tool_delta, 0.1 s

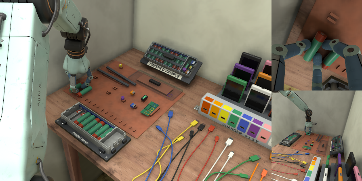R -203 591 765, -8 99 7, 77 10 -63, 24, tips 0 -21 147, 16 10 147, -16 11 148. Camera 608, 2 62 78, 100 -4 0

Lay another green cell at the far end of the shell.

R501499501500500500480t500510497i488492495m510493494
